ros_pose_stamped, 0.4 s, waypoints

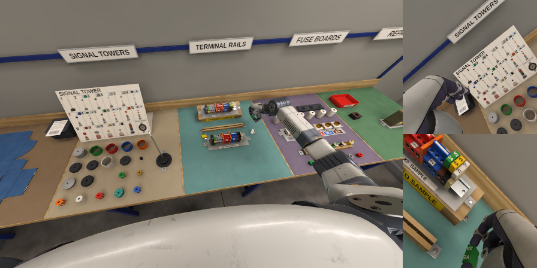R 635 -410 81, 2 -4 -100, 99 14 2, 13, tips 17 27 107, 18 65 108, 6 44 65, -10 42 58, -22 41 53. L 378 506 522, 0 0 -100, -100 0 0, 96, tips 15 12 123, 21 -106 124, 4 -106 125, -13 -107 122, -28 -104 102. Base. Head -9 54. Camera 122 -11 702, 58 -9 -81, -15 -99 0
right_pose: {position: {x: 0.6355, y: -0.4096, z: 0.0815}, orientation: {x: 0.656, y: 0.755, z: -0.007, w: 0.022}}
right_gripper: {position: 0.0132}
right_thumb: {thumb_x: 0.0170, thumb_y: 0.0266, thumb_z: 0.1067}
right_index: {index_x: 0.0176, index_y: 0.0655, index_z: 0.1079}
right_middle: {middle_x: 0.0064, middle_y: 0.0443, middle_z: 0.0654}
right_ring: {ring_x: -0.0101, ring_y: 0.0421, ring_z: 0.0582}
right_little: {little_x: -0.0215, little_y: 0.0412, little_z: 0.0528}
left_pose: {position: {x: 0.3781, y: 0.5059, z: 0.5219}, orientation: {x: 0.707, y: -0.707, z: 0.000, w: 0.000}}
left_gripper: {position: 0.0960}
left_thumb: {thumb_x: 0.0150, thumb_y: 0.0120, thumb_z: 0.1231}
left_index: {index_x: 0.0211, index_y: -0.1057, index_z: 0.1242}
left_middle: {middle_x: 0.0040, middle_y: -0.1062, middle_z: 0.1253}
left_ring: {ring_x: -0.0126, ring_y: -0.1069, ring_z: 0.1215}
left_little: {little_x: -0.0282, little_y: -0.1044, little_z: 0.1022}
base: {forward: 0.0000, left: 0.0000, turn_left: 0.000}
head: {pan: -0.149, tilt: 0.950}

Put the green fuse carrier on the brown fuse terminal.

right_pose: {position: {x: 0.6103, y: -0.3755, z: 0.1015}, orientation: {x: 0.660, y: 0.740, z: 0.091, w: -0.092}}
right_gripper: {position: 0.0098}
right_thumb: {thumb_x: 0.0170, thumb_y: 0.0277, thumb_z: 0.1058}
right_index: {index_x: 0.0176, index_y: 0.0625, index_z: 0.1069}
right_middle: {middle_x: 0.0064, middle_y: 0.0443, middle_z: 0.0644}
right_ring: {ring_x: -0.0105, ring_y: 0.0429, ring_z: 0.0571}
right_little: {little_x: -0.0215, little_y: 0.0413, little_z: 0.0529}
left_pose: {position: {x: 0.3776, y: 0.5068, z: 0.5224}, orientation: {x: 0.707, y: -0.707, z: 0.000, w: 0.000}}
base: {forward: 0.0000, left: 0.0002, turn_left: 0.001}
head: {pan: -0.146, tilt: 0.950}
